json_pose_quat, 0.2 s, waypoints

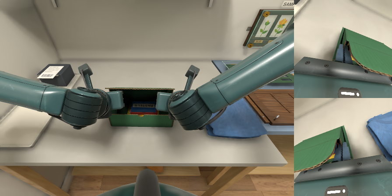R 452 -82 120, 79 -1 -61, -8 -99 -8, 2. L 456 123 120, 78 0 -62, 7 -99 9, 2. Base. Head 0 42. Camera 113 0 434, 74 0 -67, 0 -100 0
{"right": {"position": [0.452, -0.082, 0.120], "rotation": [0.021, -0.896, 0.054, -0.441], "gripper": 0.002}, "left": {"position": [0.456, 0.123, 0.120], "rotation": [0.025, 0.899, 0.050, 0.435], "gripper": 0.002}, "base": [0.000, 0.000, 0.000], "head": [0.001, 0.734]}

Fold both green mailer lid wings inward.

{"right": {"position": [0.452, -0.080, 0.117], "rotation": [0.024, -0.894, 0.051, -0.444], "gripper": 0.003}, "left": {"position": [0.455, 0.122, 0.119], "rotation": [0.025, 0.896, 0.046, 0.440], "gripper": 0.003}}
